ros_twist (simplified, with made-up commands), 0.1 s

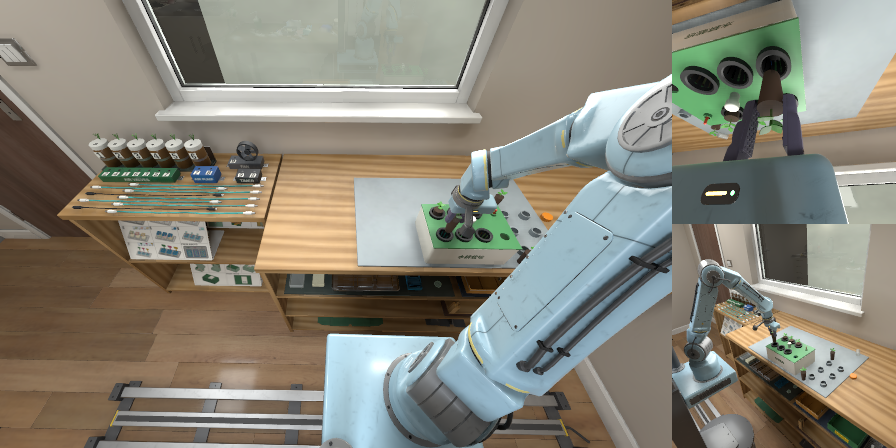R 459 -122 189, 14 2 -99, -2 100 1, 28. Base. Camera 17 187 698, 63 2 -78, 3 -100 0

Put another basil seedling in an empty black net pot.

twist: {linear: {x: -0.001, y: 0.004, z: -0.012}, angular: {x: 0.00, y: 0.00, z: 0.00}}
gripper: {position: 0.024}
cmd_vel: {linear: {x: 0.000, y: 0.000}, angular: {z: 0.00}}
